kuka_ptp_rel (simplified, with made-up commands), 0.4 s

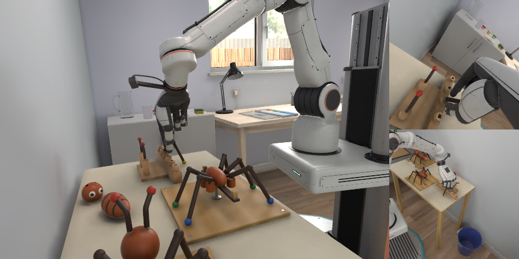R joints -17 16 106 -63 83 92, 583 23 788, -1 0 -100, 17 -99 0, 7, tips 22 46 177, 22 87 178, 9 62 106, -14 57 94, -30 55 85. Torso joints 315. Base. Camera 582 763 992, -12 -97 -21, -99 13 -5

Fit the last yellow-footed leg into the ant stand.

PTP_REL {A1 0.19, A2 -0.21, A3 0.12, A4 0.50, A5 -0.66, A6 -0.41}
GRIP(1.6)
SET_thumb({thumb_x -0.2, thumb_y 4.4, thumb_z -0.1})
SET_index({index_x 0.4, index_y -5.5, index_z 0.0})
SET_middle({middle_x 0.1, middle_y 0.0, middle_z -1.1})
SET_ring({ring_x -1.0, ring_y -0.1, ring_z 0.5})
SET_little({little_x -0.4, little_y 0.0, little_z -1.0})
